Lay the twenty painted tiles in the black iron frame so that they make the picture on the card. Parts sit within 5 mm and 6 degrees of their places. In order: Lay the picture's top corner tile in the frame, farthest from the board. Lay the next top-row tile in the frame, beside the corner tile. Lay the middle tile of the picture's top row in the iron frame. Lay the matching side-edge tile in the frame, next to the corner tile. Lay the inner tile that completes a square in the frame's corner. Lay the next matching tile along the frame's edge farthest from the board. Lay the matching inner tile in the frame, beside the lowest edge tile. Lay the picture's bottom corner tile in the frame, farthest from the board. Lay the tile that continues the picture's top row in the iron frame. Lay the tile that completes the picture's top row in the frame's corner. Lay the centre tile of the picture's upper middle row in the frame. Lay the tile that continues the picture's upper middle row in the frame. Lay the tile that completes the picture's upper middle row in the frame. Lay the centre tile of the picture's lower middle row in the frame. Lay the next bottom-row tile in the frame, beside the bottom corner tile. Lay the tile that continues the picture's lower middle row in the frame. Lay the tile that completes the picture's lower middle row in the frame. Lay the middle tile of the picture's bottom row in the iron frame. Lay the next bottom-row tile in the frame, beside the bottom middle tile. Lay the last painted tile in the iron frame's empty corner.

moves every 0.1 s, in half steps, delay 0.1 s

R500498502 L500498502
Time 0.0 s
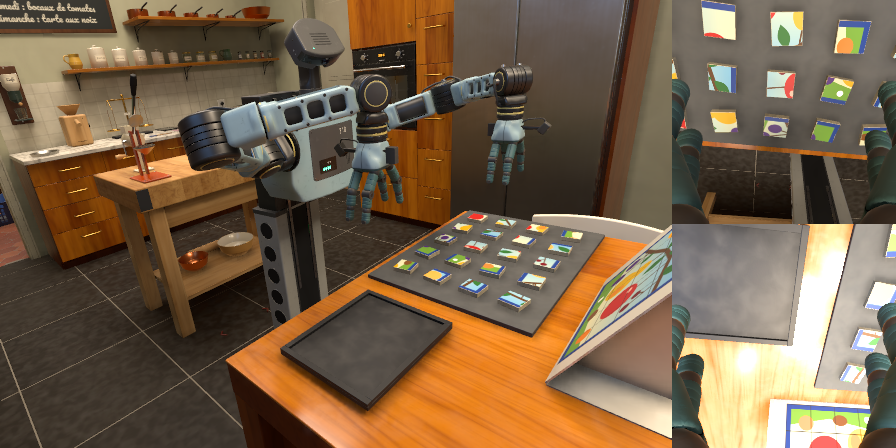C521 R515565442500600500562500579112t519434631i519566631m481566631r481434631e441523430 L603568495500600500438500421112t519566631i519434631m481434631r481566631e585525569

B500498496
B502492485
B503483471
B504475457
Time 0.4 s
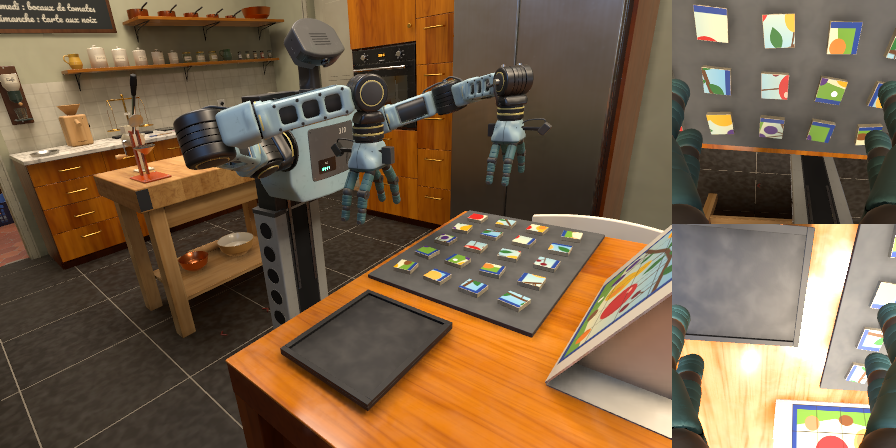C521 R512564440500600500564501577112t519434631i519566631m481566631r481434631e438523429 L601568490500600500436499423112t519566631i519434631m481434631r481566631e585525566

B505469445
B506464436
B506460429
B506457426
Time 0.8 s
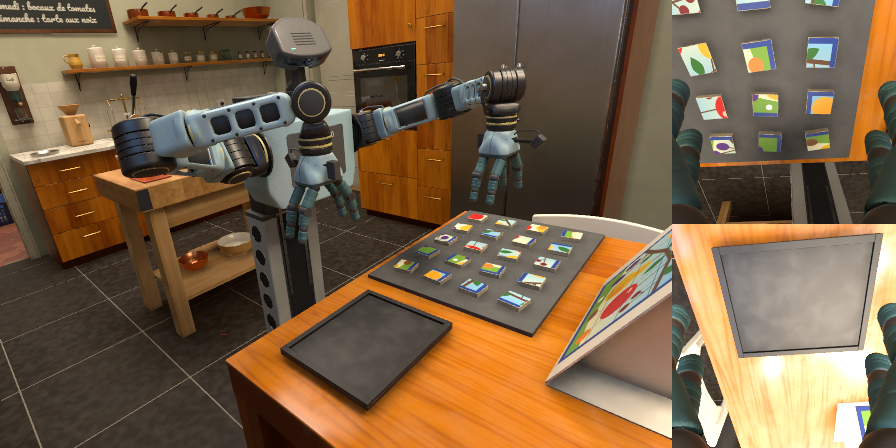C521 R485565421500600500576500565112t519434631i519566631m481566631r481434631e413523425 L581568456500600500424500435112t519566631i519434631m481434631r481566631e579525537

L495498503 B506457425
B506459428
B506463434
R501498506 B505468444
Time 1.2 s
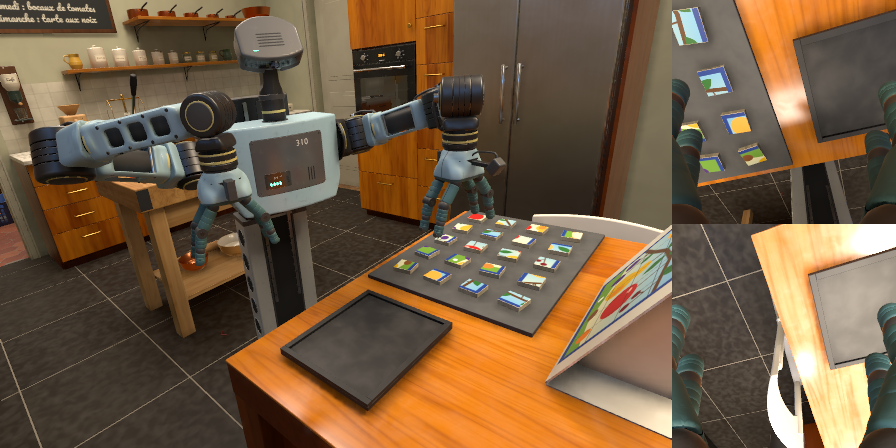C521 R446565406500600500588500547112t519434631i519566631m481566631r481434631e377523425 L548568419500600500412500453112t519566631i519434631m481434631r481566631e564525499

L505500507 B504474455
B503482468
B502490482
hold
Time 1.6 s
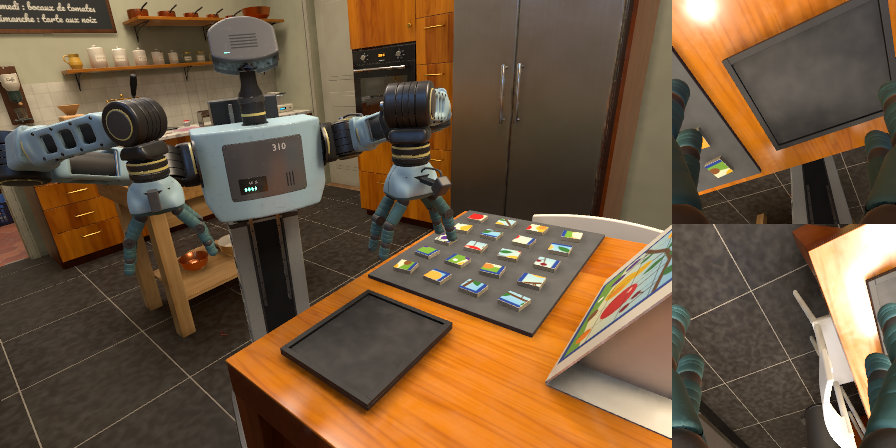C521 R423565402500600500593499536112t519434631i519566631m481566631r481434631e355523430 L526568403500600500407501464112t519566631i519434631m481434631r481566631e550525477

hold
hold
hold
hold
